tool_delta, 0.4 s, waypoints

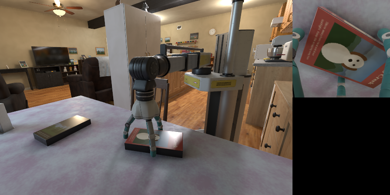R -9 281 417, 0 100 0, 97 0 -26, 142, tips 0 -79 147, 68 40 147, -68 40 147. Camera 302, -1 29 96, 100 3 0

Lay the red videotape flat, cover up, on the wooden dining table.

R500500500500500500479t500511500i494497500m511493500
